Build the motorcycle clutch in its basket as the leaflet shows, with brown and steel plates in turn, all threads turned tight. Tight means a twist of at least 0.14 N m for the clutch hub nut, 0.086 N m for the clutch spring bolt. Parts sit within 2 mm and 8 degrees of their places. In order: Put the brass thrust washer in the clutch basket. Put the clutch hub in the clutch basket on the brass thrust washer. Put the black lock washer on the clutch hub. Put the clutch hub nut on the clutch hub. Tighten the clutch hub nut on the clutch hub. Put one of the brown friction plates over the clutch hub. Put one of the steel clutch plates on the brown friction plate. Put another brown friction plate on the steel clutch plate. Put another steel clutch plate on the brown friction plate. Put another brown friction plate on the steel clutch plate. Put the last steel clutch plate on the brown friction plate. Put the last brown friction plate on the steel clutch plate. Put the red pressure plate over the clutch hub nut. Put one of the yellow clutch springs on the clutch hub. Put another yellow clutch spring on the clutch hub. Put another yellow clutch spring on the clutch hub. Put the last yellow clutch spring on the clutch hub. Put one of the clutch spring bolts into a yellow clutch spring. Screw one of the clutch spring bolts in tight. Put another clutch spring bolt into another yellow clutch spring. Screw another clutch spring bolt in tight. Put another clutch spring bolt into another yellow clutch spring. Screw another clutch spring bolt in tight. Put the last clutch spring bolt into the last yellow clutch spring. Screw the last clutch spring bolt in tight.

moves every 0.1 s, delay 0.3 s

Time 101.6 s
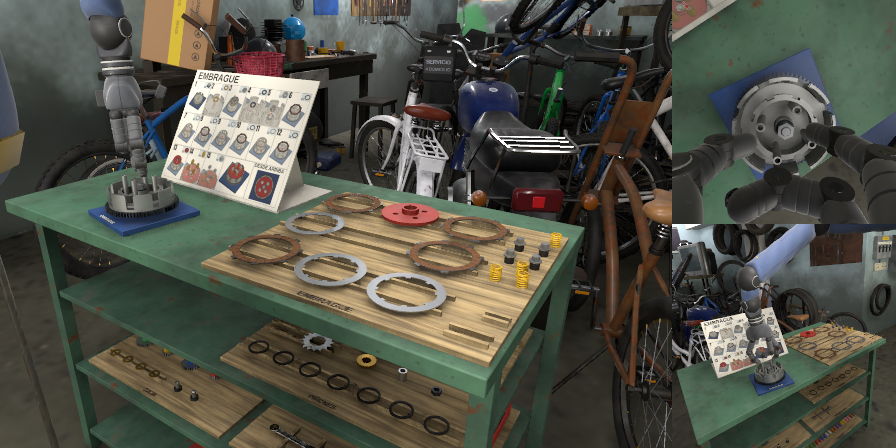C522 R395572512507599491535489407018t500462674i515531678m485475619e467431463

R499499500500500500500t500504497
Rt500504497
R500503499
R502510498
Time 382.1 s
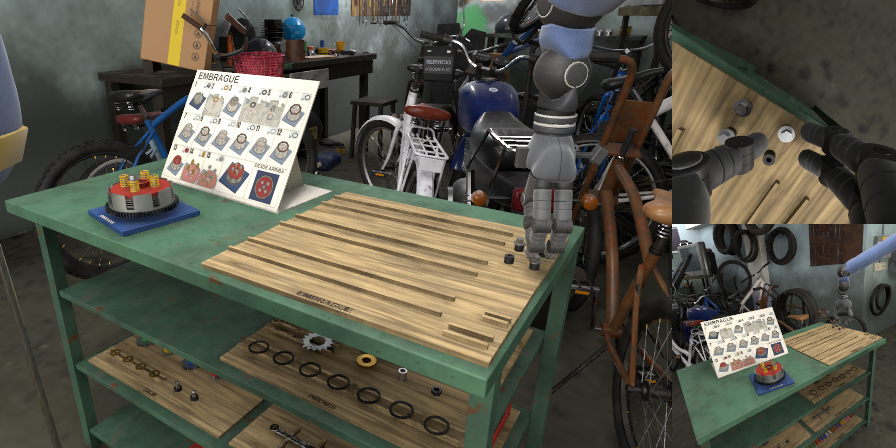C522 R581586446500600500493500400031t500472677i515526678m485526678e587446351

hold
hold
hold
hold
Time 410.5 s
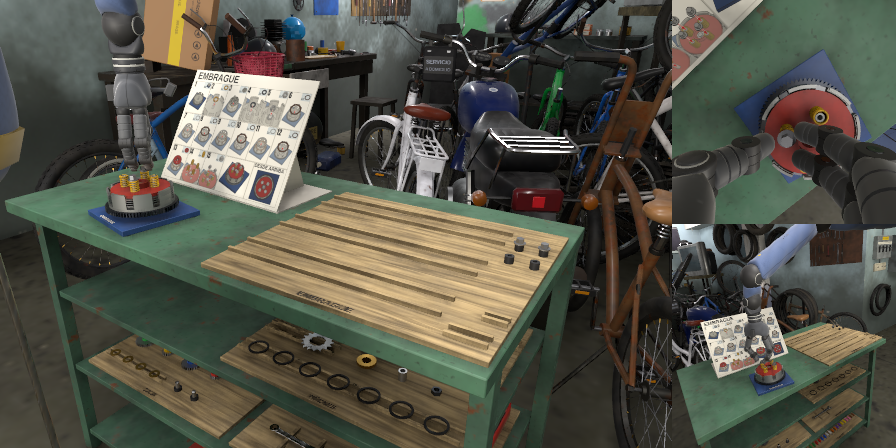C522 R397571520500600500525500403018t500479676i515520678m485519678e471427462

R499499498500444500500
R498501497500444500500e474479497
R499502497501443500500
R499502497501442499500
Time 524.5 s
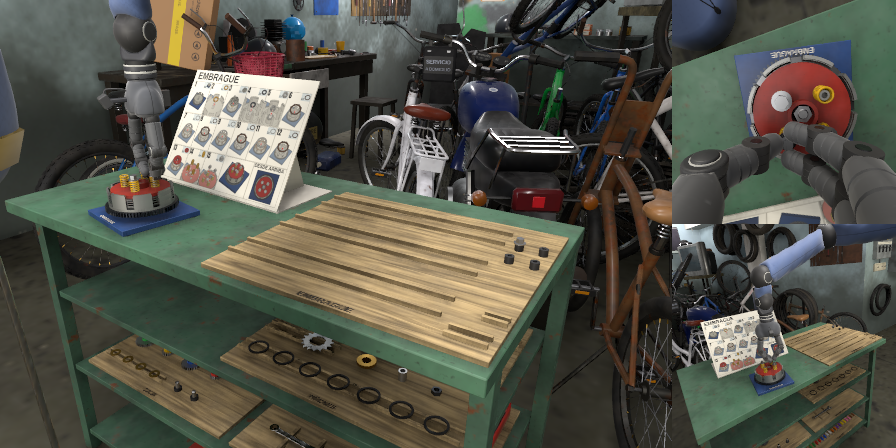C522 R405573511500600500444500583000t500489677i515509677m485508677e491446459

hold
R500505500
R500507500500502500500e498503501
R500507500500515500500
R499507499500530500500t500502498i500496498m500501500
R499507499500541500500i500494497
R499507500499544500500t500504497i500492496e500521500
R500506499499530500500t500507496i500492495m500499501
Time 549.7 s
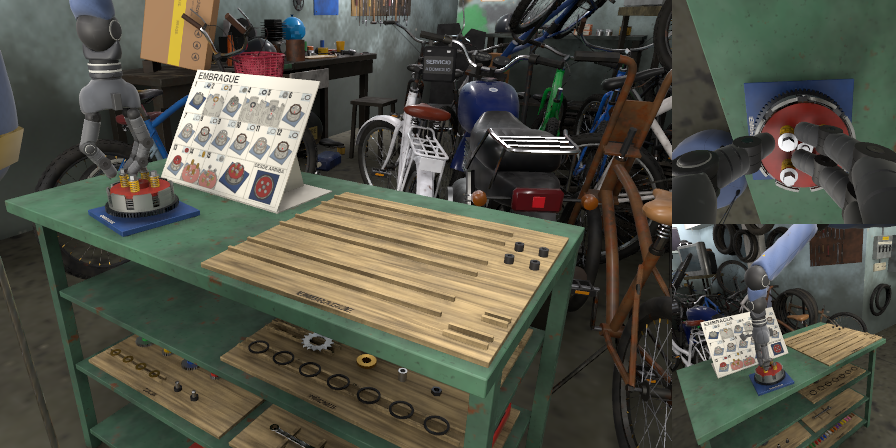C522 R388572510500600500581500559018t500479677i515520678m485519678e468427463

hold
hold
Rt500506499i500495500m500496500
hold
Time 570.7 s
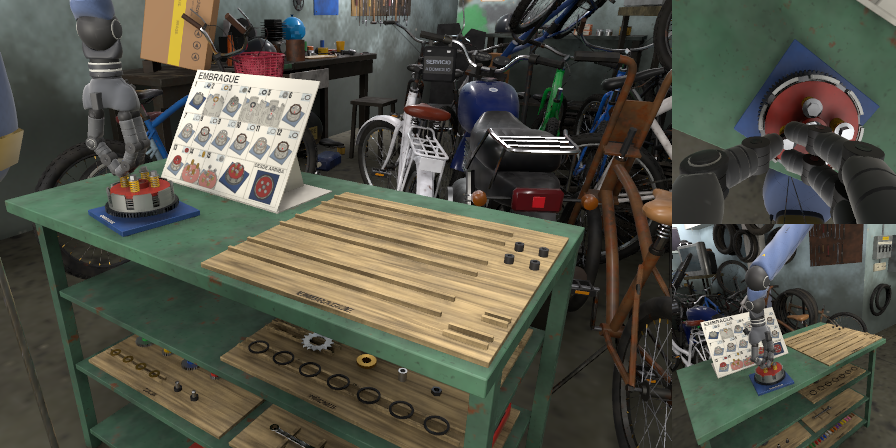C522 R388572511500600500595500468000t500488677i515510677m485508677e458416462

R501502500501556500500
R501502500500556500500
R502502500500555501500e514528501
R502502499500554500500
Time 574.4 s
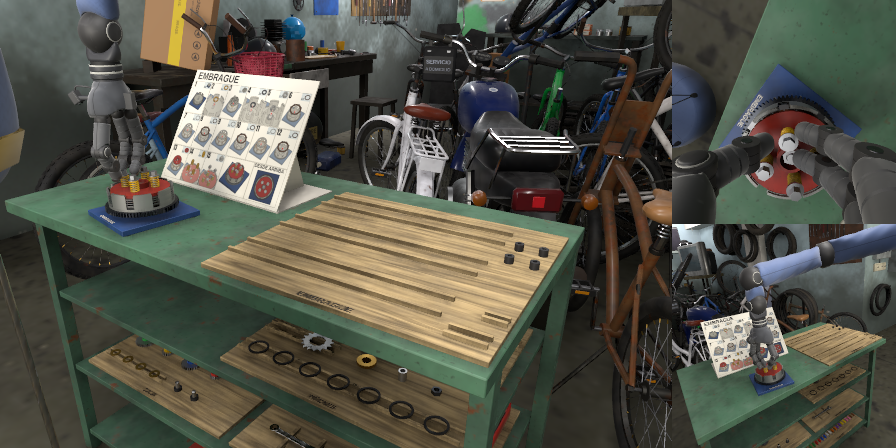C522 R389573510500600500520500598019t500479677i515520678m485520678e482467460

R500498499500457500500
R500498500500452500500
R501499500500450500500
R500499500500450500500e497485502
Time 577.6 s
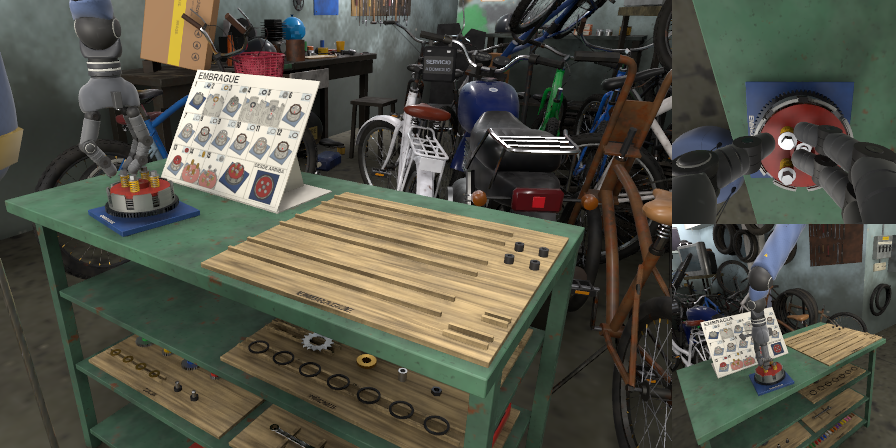C522 R389572510500600500568500573017t500479677i515519678m485519678e444403458

R500499499500498500500
hold
Rt500503500i500497500m500497500
Rt500506500i500495500m500495500
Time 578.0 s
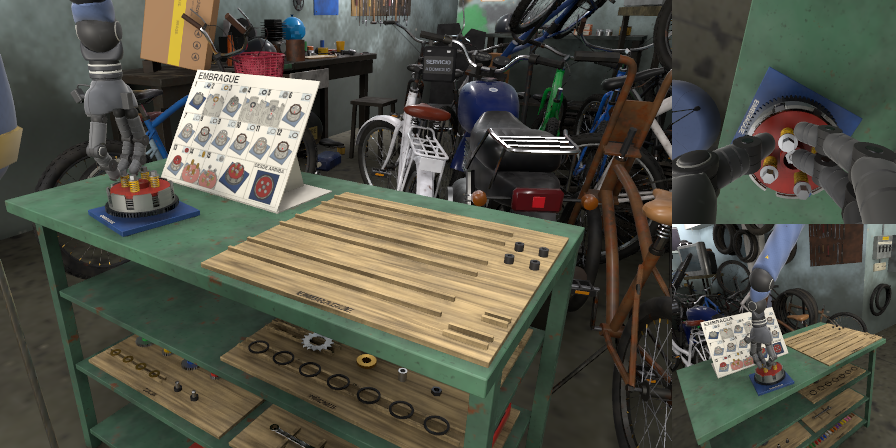C522 R389573510500600500535500594017t500479677i515519678m485519678e438400457

Ri500494500m500495500
Rt500506500i500494500m500495500
Rt500506500i500494500m500495500
Rt500501500i500494500m500494500
Rt500500499i500494499m500494499
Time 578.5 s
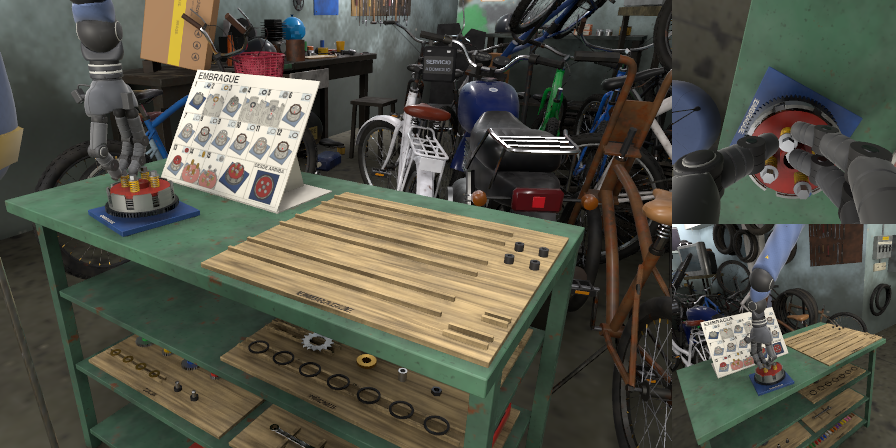C522 R389573510500600500535500594009t500484677i515515678m485516678e438400457

Rt500504499i500497499m500498499
Rt500507498i500496498m500496498
Rt500509497i500495498m500496498
R499500499500501500500e505507503
R499501499500514500500e518515506
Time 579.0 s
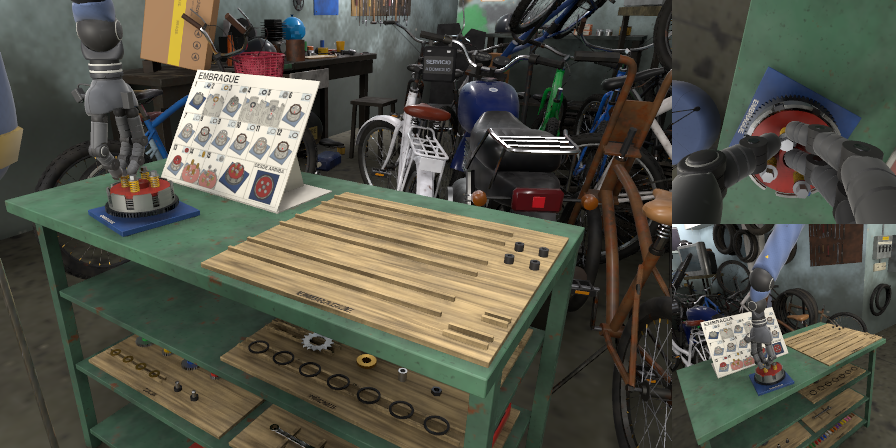C522 R389573510500600500535500594003t500485677i515511679m485512679e438400457

R499501500500531500500
R499501500500545500500
R499502500500553501500
R499502501500557501500
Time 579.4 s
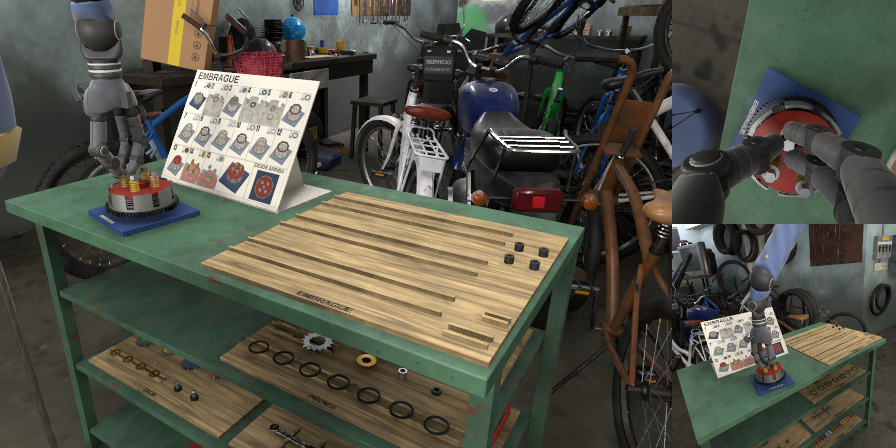C522 R389572510500600500542500591000t500489677i515508678m485511678e441401458

R499502501500558501500t500507497i500497498m500495498
R500502501500558500500
R500502500500558500500t500508496i500496498m500494498e522529505
R500502500500557500500
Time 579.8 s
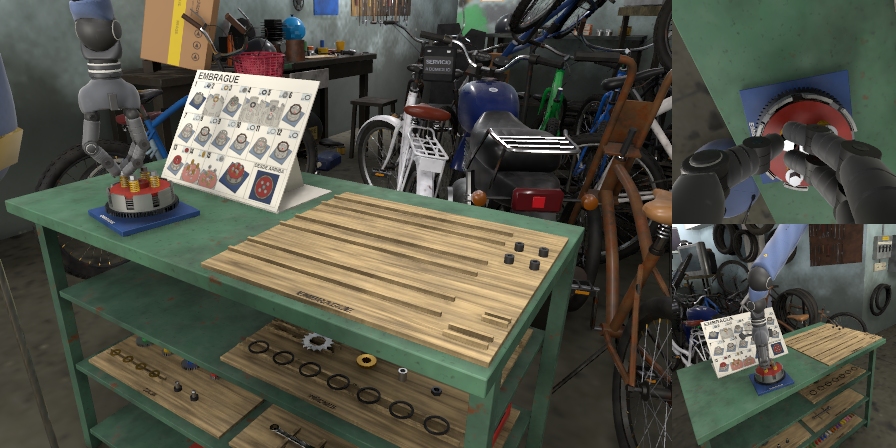C522 R388572511500600500591500541000t500489677i515508678m485511678e452410460

R500502500500556501500
R500502500500556501500
R501502499500555500500e517528502
R501502499500555500500
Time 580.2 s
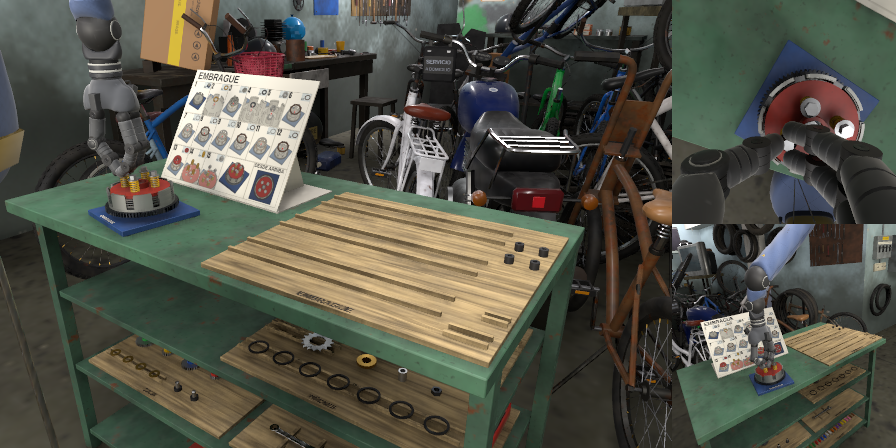C522 R388572512500600500592500461000t500489676i515508677m485510677e462420462

R501502499500555500500
R501502499500555501500e514528500
R501502499500554500500
R501502498500553500500
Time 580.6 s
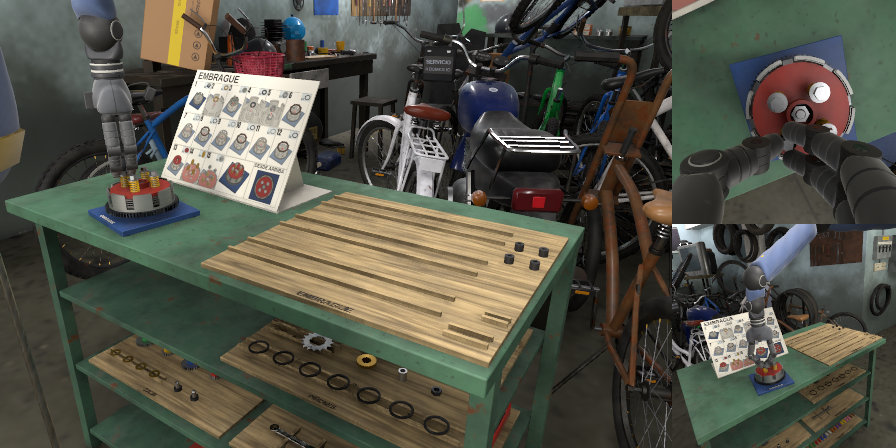C522 R389572512500600500537500407000t500488676i515508677m485510677e470431463

R500502498500553500500
R500502498500553500500e507524500
R500502498500553500500
R500502498500552500500
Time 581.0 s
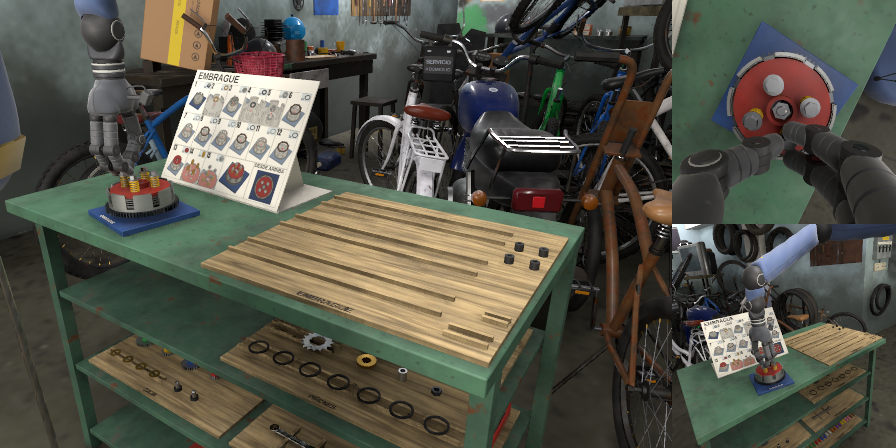C522 R390572512500600500461500408000t500488676i515507677m485510677e475441463

R500502497500552500500
R500503497500553500500e505523498
R499503497500553500500
R499502497500553499500
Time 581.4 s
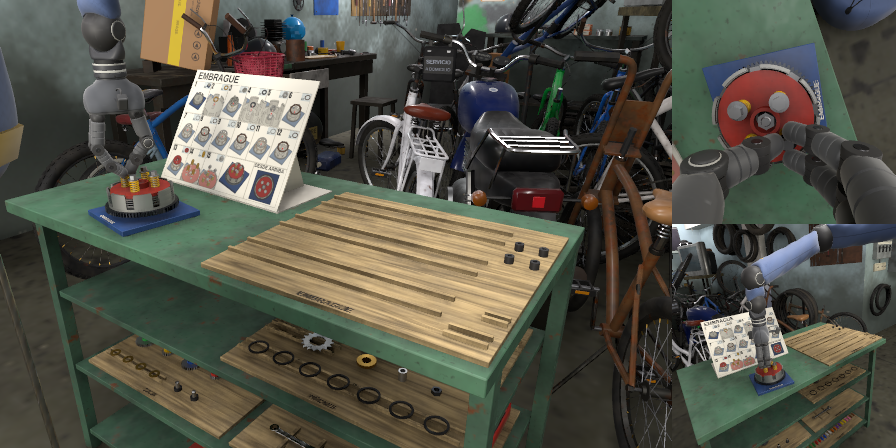C522 R390572512500600500409500459000t500489676i515508677m485510677e479450462

R499502498499552499500e499521498
R499503498499551500500
R499503498500550500500e500518498
R498503498500550500500
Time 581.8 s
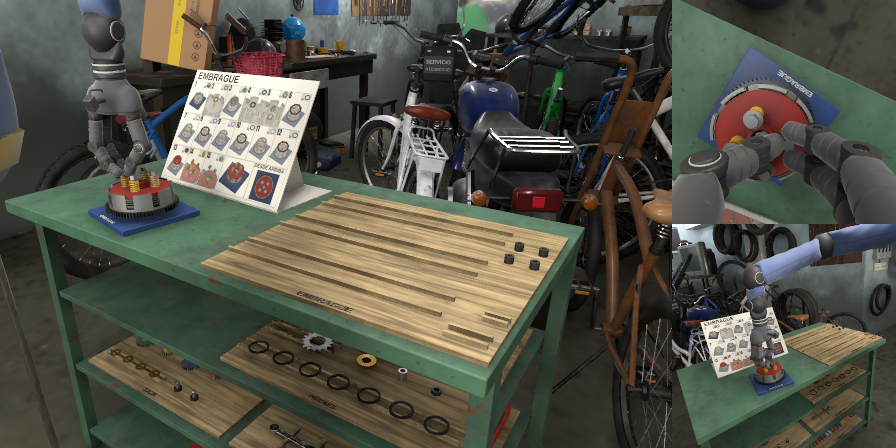C522 R390572511499600500406499533000t500489676i515508677m485510677e482459461

R498503498500550500500
R498503498499550500500e496516499
R498503498499550500500
R499503499499538500500e498509499
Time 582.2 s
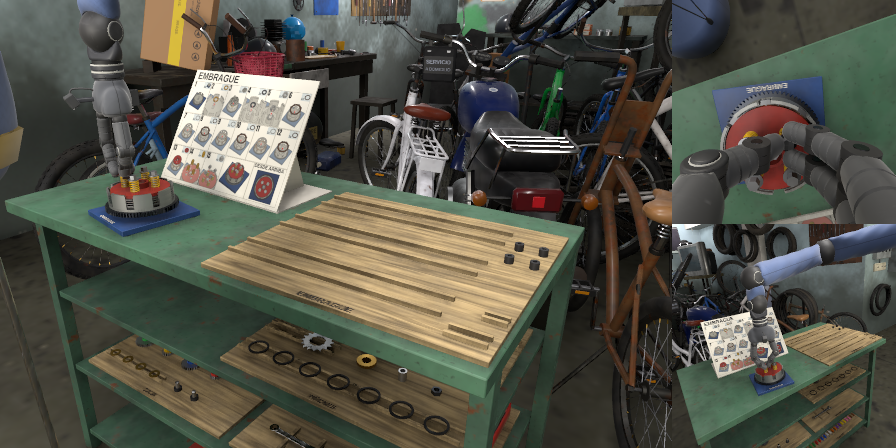C522 R390572510499600501452499588000t500489676i515508677m485510677e482465460

R500503498500519500500
R500503498
hold
Rm500495499
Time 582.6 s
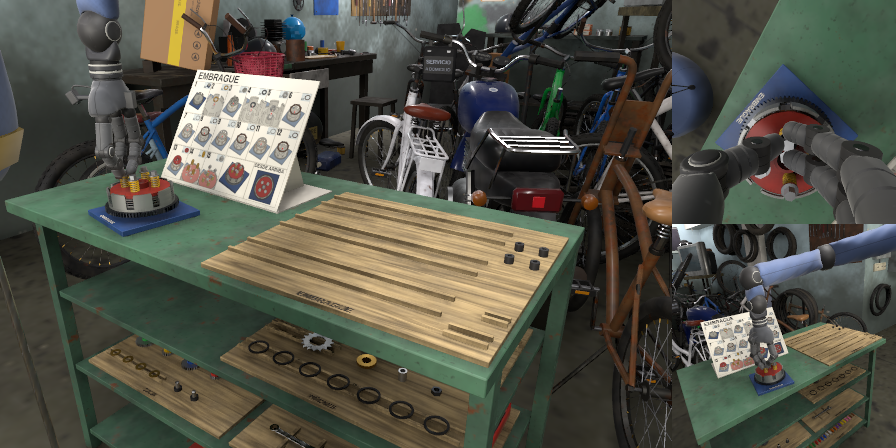C522 R389572510500600500516500599000t500489676i515508677m485510677e482470460

Rt500506498i500498499m500497499
R501502499t500499499i500504500m500502500e499496501
R501500499t500493500i500510501m500508501e499489502
R501498499t500491500i500511501m500509501e499488502
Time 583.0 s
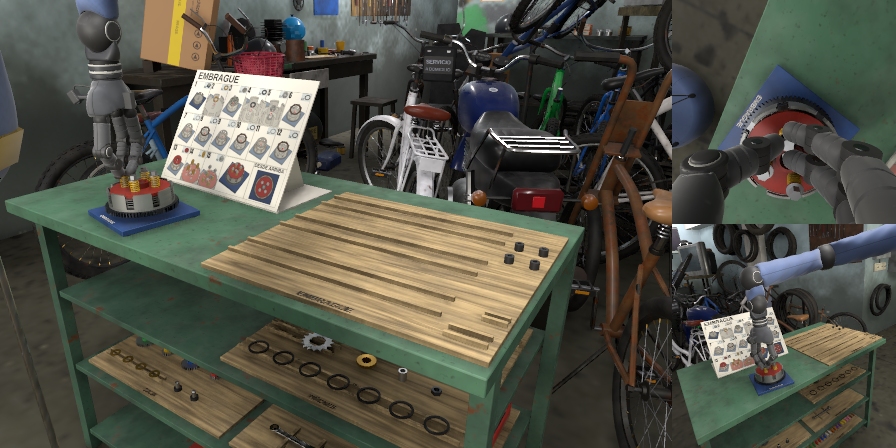C522 R389572510500600501520499598000t500489676i515508677m485510677e482470460

R501495500499489500500t500491501i500512502m500510502e499494501
R500494499499472500500t500496501i500506501m500504501e499495501
R500496499500459499500i500502500
R500498500501453499500i500499500
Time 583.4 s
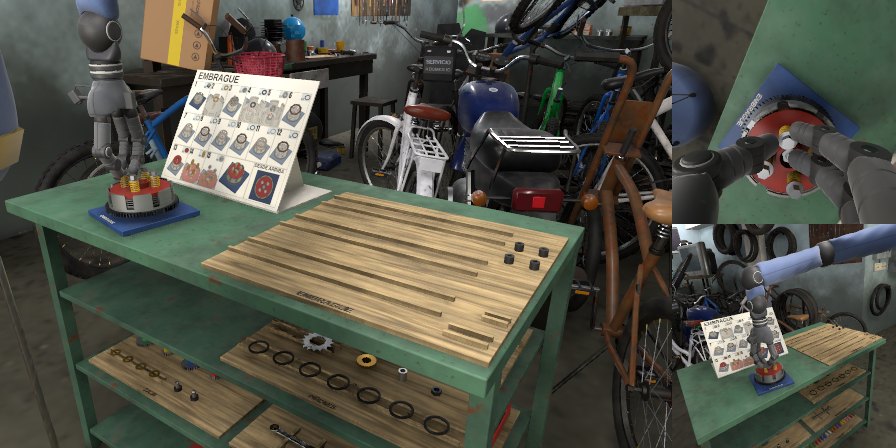C522 R390572510500600500519500598013t500482676i515517678m485517678e482466460

R500498500500451500500
R500498501500451500500e498485502
R500499501500450499500
R499498501500449499500
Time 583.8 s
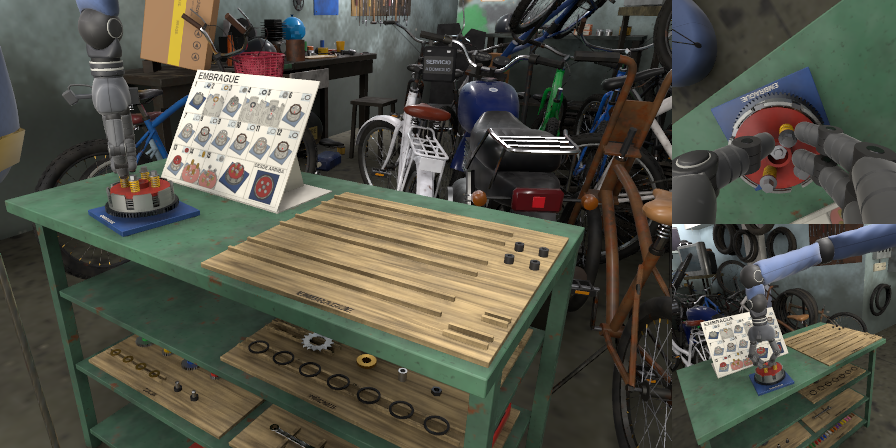C522 R390571510500600500460500592018t500479677i515520678m485520678e482462461

R499499501500449500500e496484502
R500499501500449500500
R499499501500448500500
R498498501500448500500
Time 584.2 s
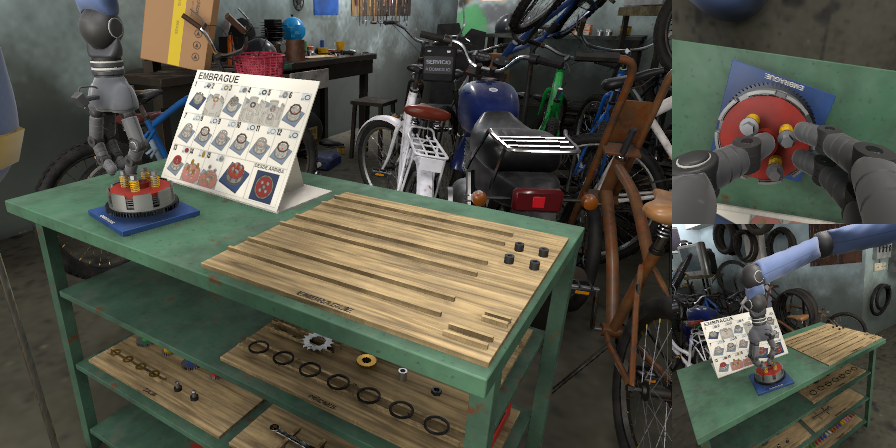C522 R390571511500600500409500542018t500479677i515519678m485520678e481456462

R498499500500448499500e490478503
R498498500500448499500
R497498501500448500500
R498500500500448500500
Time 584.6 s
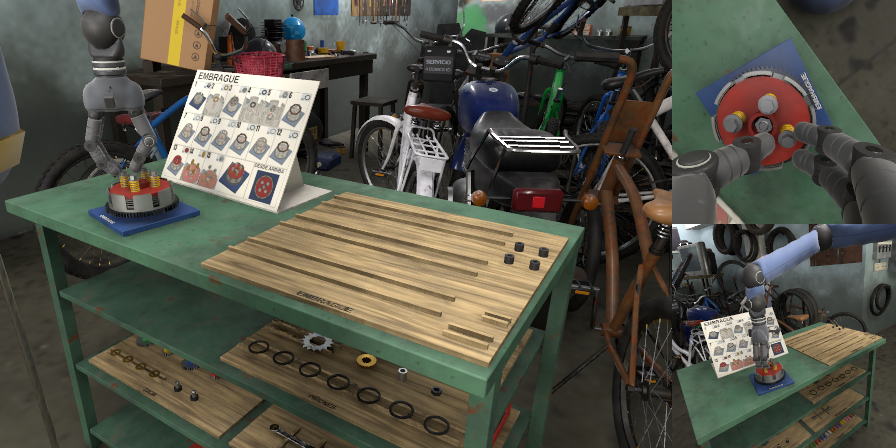C522 R390571512500600500405500468018t500479677i515519678m485520678e479448462

R498498500500447500500e486480501
R497498499500446500500
R497498499500446500500
R497498499501446500500e483477500
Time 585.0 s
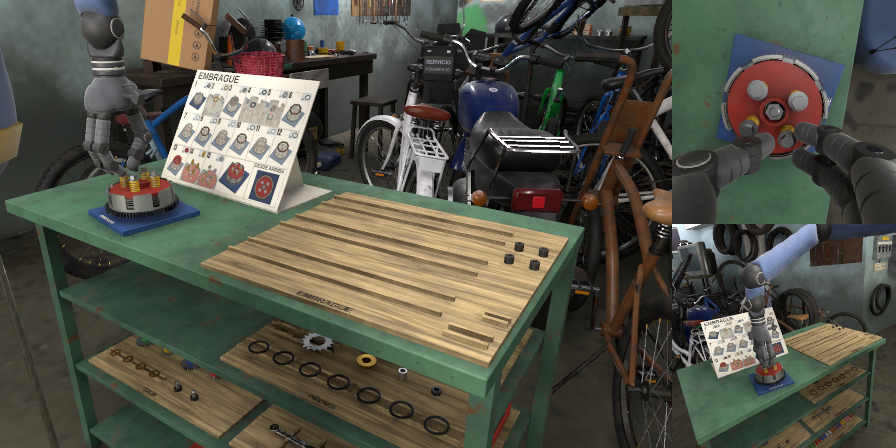C522 R390571512500600500453500412018t500479677i515519678m485520678e475439463

R498499499501446500500
R498498498500446499500
R498499497500446499500
R498501498500445500500e480479498
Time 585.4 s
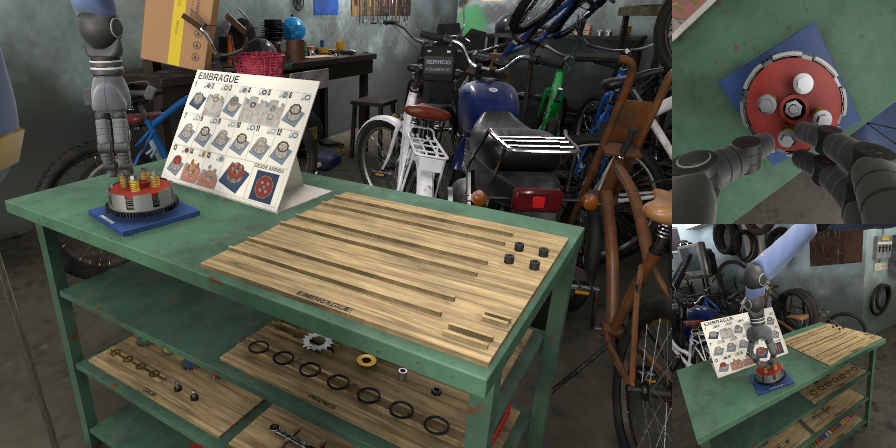C522 R389571512500600500530500405018t500479677i515519678m485520678e469428463

R499502498500445500500
R499502498500444500500
R499503497500443500500
R500503498500444500500e474482496
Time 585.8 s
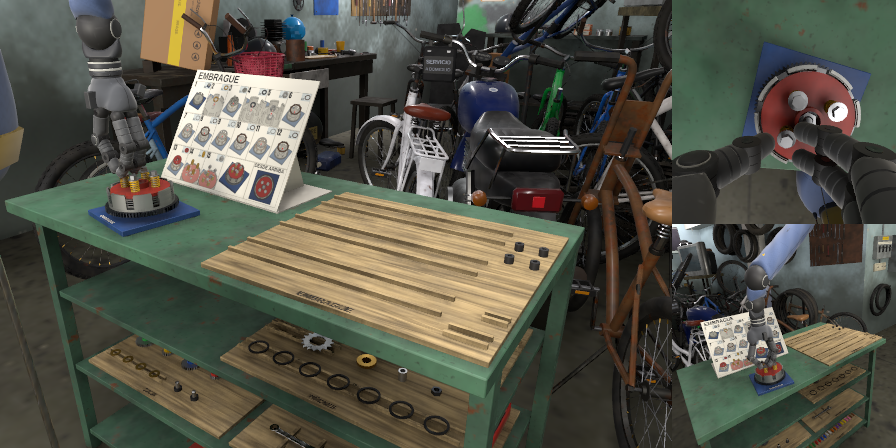C522 R389572511500600500589500454018t500479677i515519678m485520678e461418462

R500501498500462500500
R500499499500484500500
Ri500501500
hold
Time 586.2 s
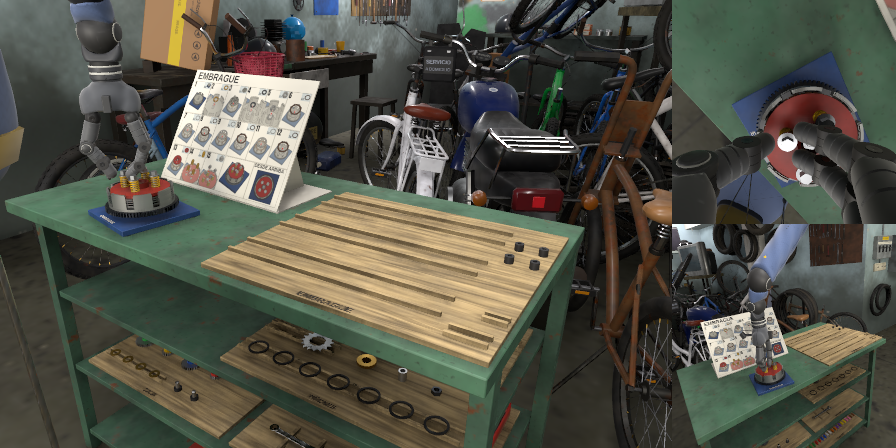C522 R389573511500600500595500531017t500479677i515518678m485520678e451409460

hold
R498499499500504500500e508511503
R498500499500509500500e517517504
R500500499500509500500
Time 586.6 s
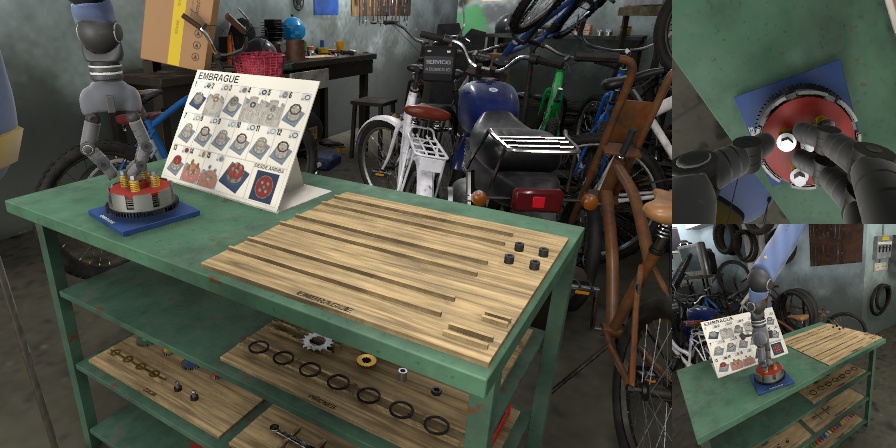C522 R389573511500600500593500537017t500479677i515518678m485520678e449408460

Re507509502
hold
Ri500502501
Rt500507500i500501501m500495500
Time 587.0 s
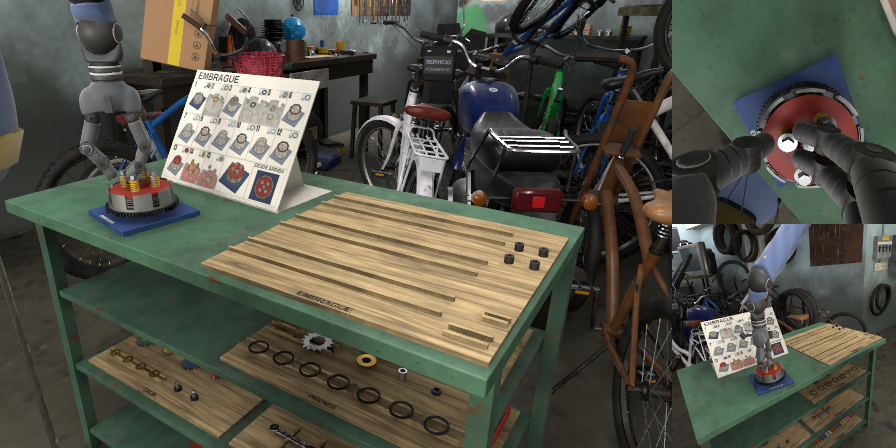C522 R389573511500600500596500528017t500479677i515518677m485520678e453411461

Rt500511498i500487497m500489498
Ri500487497
Rt500510498
Rt500514496m500491498
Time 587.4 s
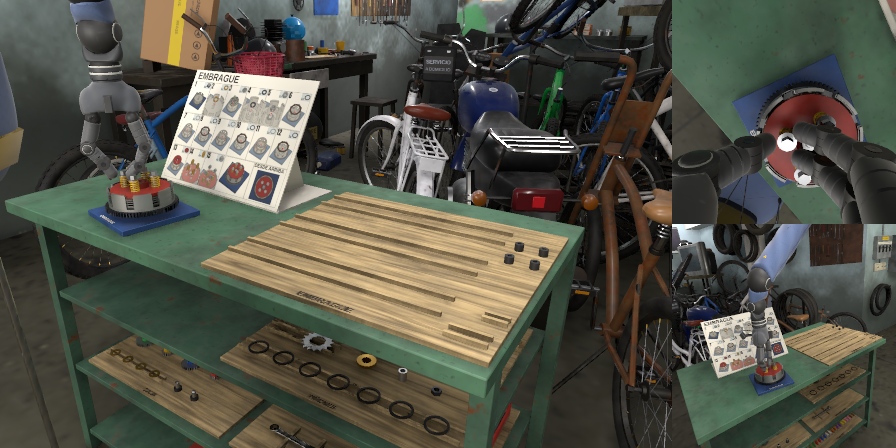C522 R389573511500600500596500528013t500483677i515518678m485517678e454412461

Rt500517495m500489498
Rt500519493m500488497
Rt500519492m500487496
Rt500519489m500486494
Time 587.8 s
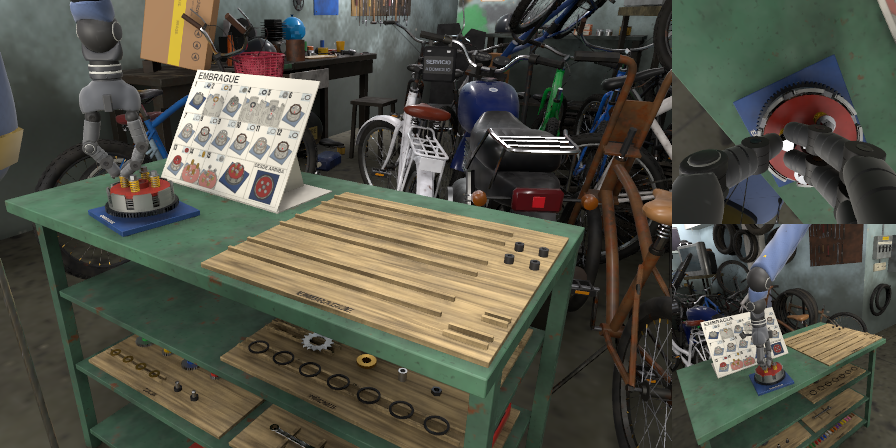C522 R388573511500600500596500528000t500488677i515509676m485510677e454412461

hold
Rt500500498m500501499
Rt500500497m500502499
Rt500502497m500503499
R499501499500501500500t500505497
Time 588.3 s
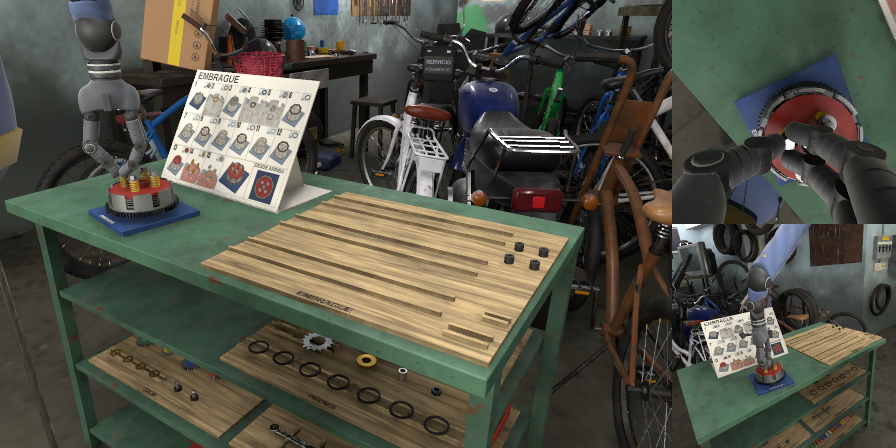C522 R388573511500600500596500528000t500490676i515510677m485508677e454412461

R499501499500514500500t500508497m500505502e512518504
R498501500500531500500t500511497m500504503
R500501500500545501500t500502501m500498501
R500502500500553500500t500503501m500495501
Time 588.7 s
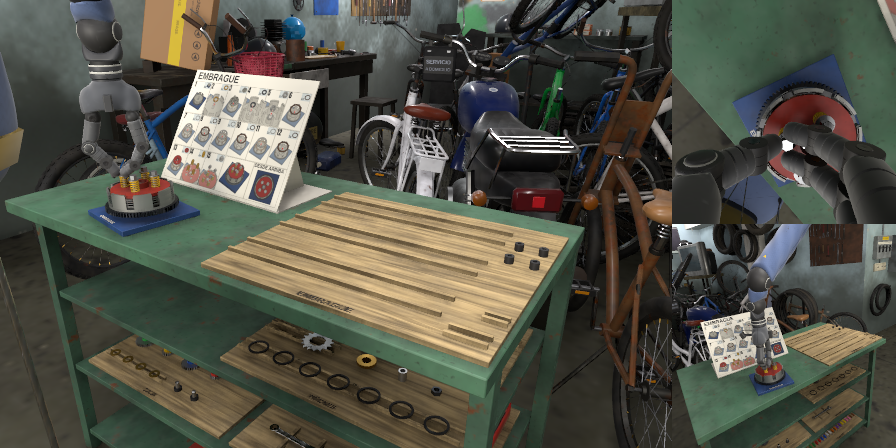C522 R389573511500600500596500528000t500487675i515509676m485509675e454412461

R500502500500556500500t500504501m500493501
R500502500500555500500t500506500m500493501e516529503
R500503500500555500500t500508498m500493500
R500504500500555500500t500509495m500494498
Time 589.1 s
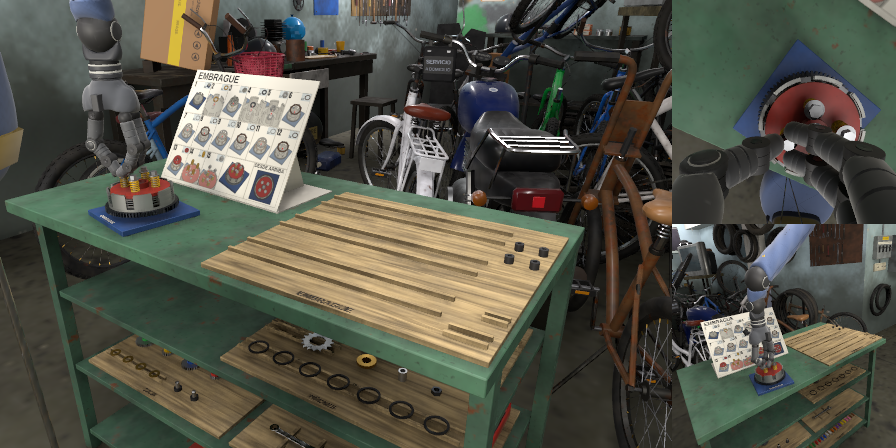C522 R388573511500600500596500471000t500488676i515509677m485509677e463421462

R501504500500555500500e513530501
R501505500500555500500e512528500
R501506499500554500500e511530500
R501506499500555500500
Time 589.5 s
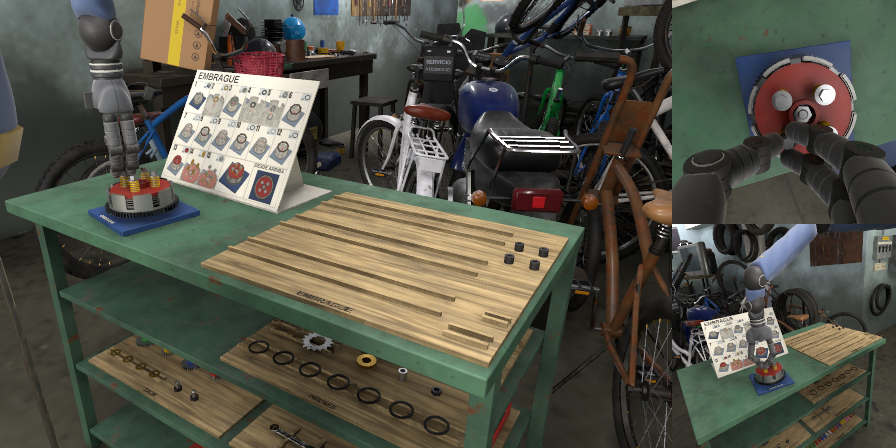C522 R389572512500600500547500412000t500489678i515511678m485507678e470432463

R501507499500554499500
R501508498500553499500e505528500
R501508498500553499500e504524499
R501508498500553499500t500503498m500503499
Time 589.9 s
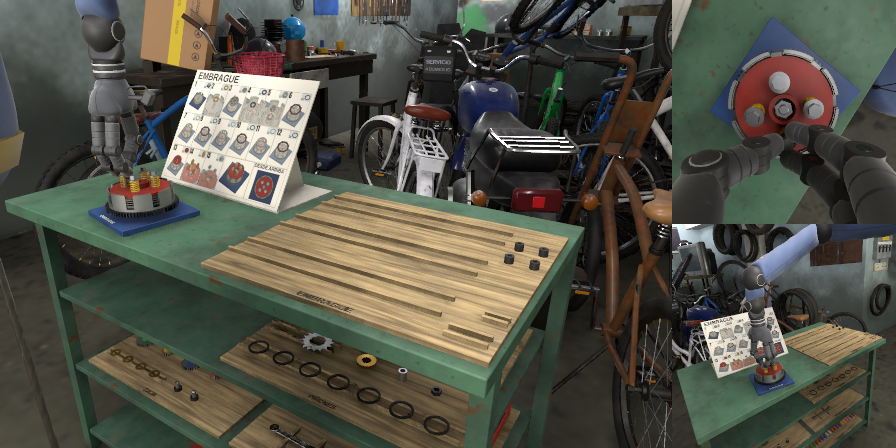C522 R389573512499600499471499404000t500488677i515510677m485507677e476442463

R501508498500552500500t500505497m500504499
R500508498500552500500t500507497m500505499
R500507498500552499500t500509496m500505500
R499506498500552499500t500510496m500504501e501520498
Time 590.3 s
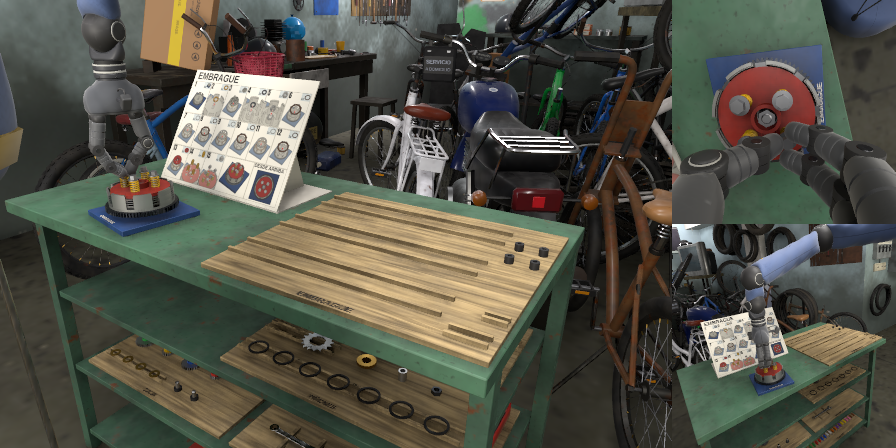C522 R390573512500600500413499451000t500488676i515510676m485507677e479451462

R499507498500552499500t500512496m500500502
R499506498501553500500
R499506498501553500500t500501500m500495500
R498507499500552500500t500501500m500492499e500520497
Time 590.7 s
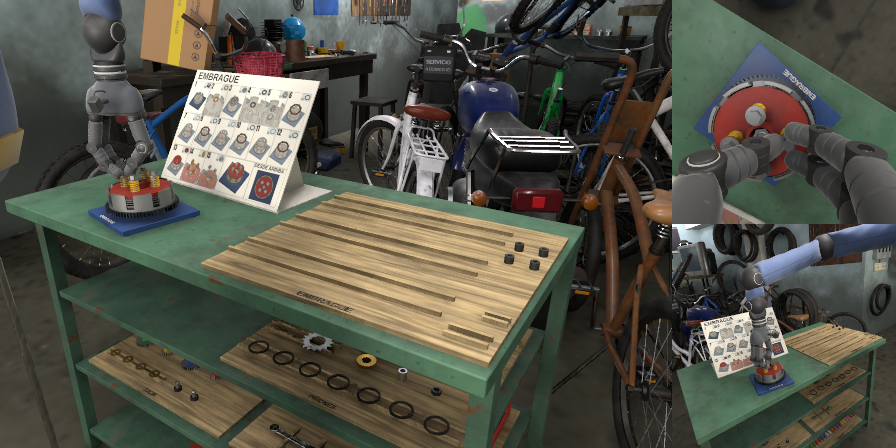C522 R390573511499600499403500523000t500489675i515509675m485512676e481459461

R498507499499551499500t500502500m500488498e496517498
R499507499500551499500t500505499m500487497e496519498
R499507498500551500500t500507498m500486496e500518497
R500507498500550500500t500510497m500485494e500512498
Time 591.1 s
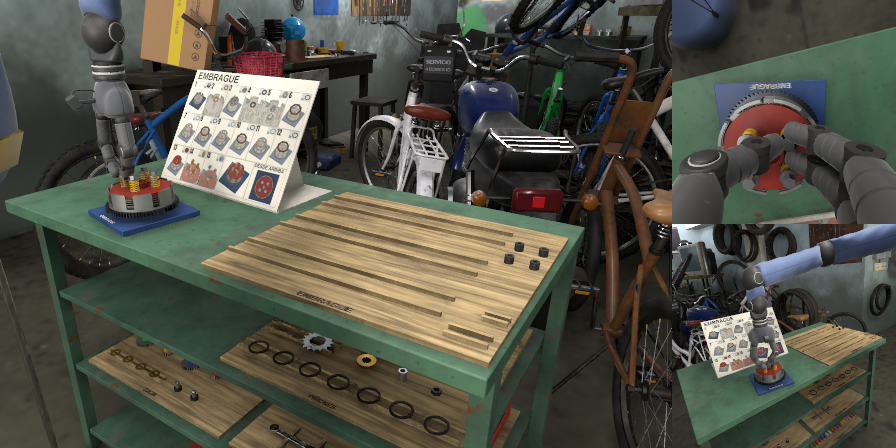C522 R390573511499600500444499583000t500488676i515508676m485512678e482467460

R500507498500535500500e499507499
hold
Rt500504498m500498498
Rt500506498
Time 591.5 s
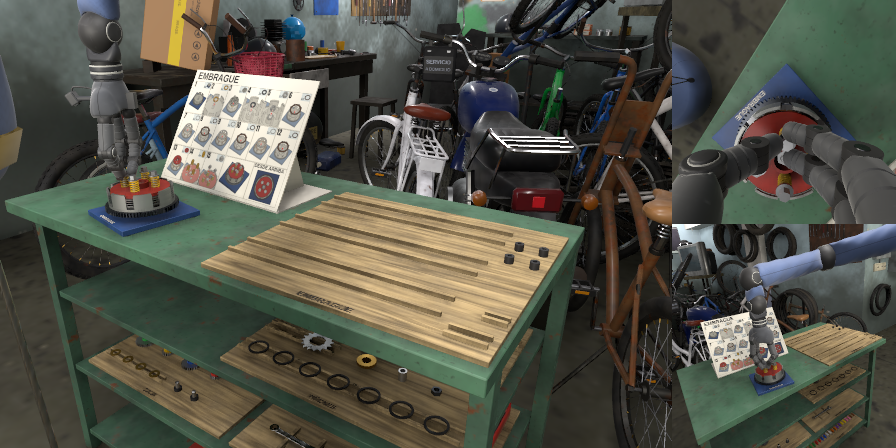C522 R389573511500600500512500599000t500488676i515507676m485510678e482471460

Rt500506497i500498499m500500499
R501505499t500502499i500499500e500500500
R501502499t500499501i500500501m500500501e500494501
R501501499t500498501i500502501m500501501e498492502
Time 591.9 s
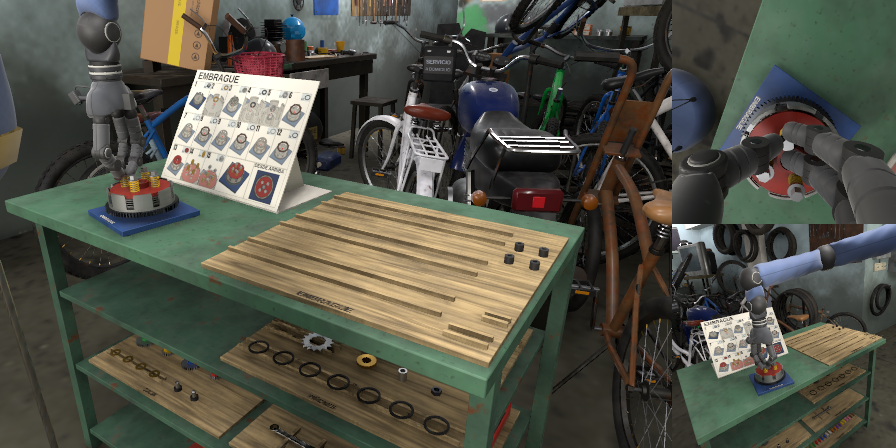C522 R389573510500600501525500597000t500488676i515508676m485508676e482471460

R501500499t500496501i500503501m500503501e498490502
R501499499t500495500i500505500m500505500e498488502
R501498499t500492500i500511501m500510501e498488502
R501495500500493500500i500513502m500512502e498476503
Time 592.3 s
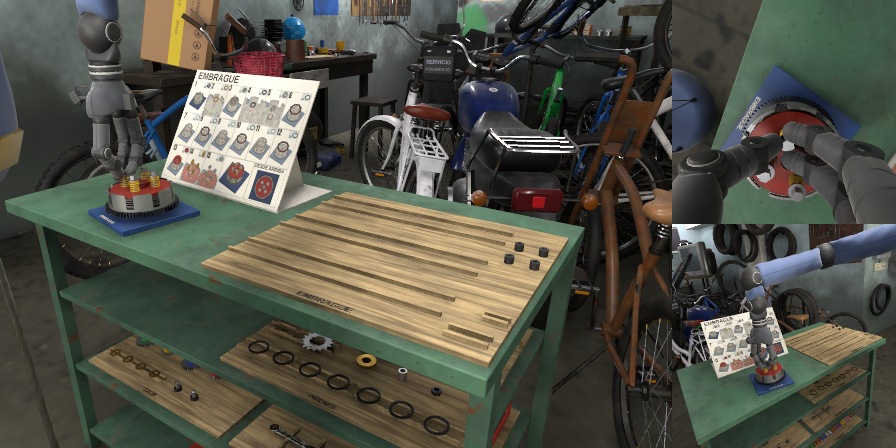C522 R389573510500600500525500597000t500487677i515508676m485509676e482468460

R502492500500484500500t500497500i500515503m500513503e495460505
R500493500500476500500i500505502m500504501e490453506
R500497500500472500500i500500501e490462504
R500499500500471500500i500497500m500498500
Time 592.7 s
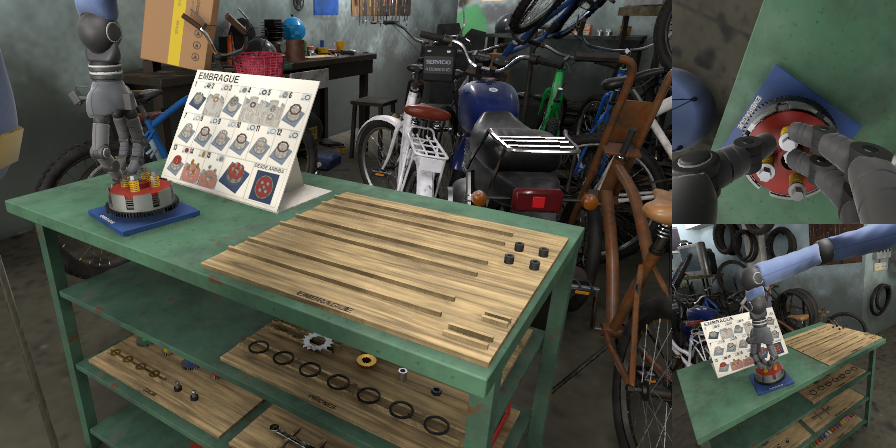C522 R389573510500600500522500598014t500480677i515516676m485516677e481461461

R500500500500470500500
R500503499500470500500
R500501500500470500500e494490500
R500501500500470500500
